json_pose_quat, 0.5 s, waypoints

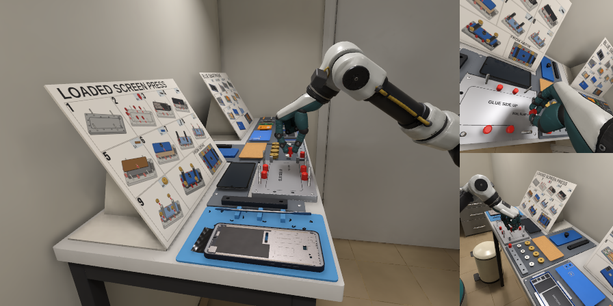R 541 -442 60, 0 0 -100, 84 -54 0, 5, tips 15 36 124, 24 56 126, 6 56 125, -10 42 56, -22 41 51. Base. Camera 651 146 240, 7 -95 -31, -100 -6 -6
{"arm": {"position": [0.541, -0.442, 0.060], "rotation": [0.001, 0.877, 0.480, 0.000], "gripper": 0.005, "thumb": [0.015, 0.036, 0.124], "index": [0.024, 0.056, 0.126], "middle": [0.006, 0.056, 0.125], "ring": [-0.010, 0.042, 0.056], "little": [-0.022, 0.041, 0.051]}, "base": [0.000, 0.000, 0.000]}

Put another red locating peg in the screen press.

{"arm": {"position": [0.587, -0.325, 0.059], "rotation": [0.002, 0.868, 0.497, 0.001], "gripper": 0.000, "thumb": [0.017, 0.050, 0.119], "index": [0.022, 0.047, 0.122], "middle": [0.006, 0.050, 0.122], "ring": [-0.010, 0.044, 0.055], "little": [-0.021, 0.041, 0.051]}}
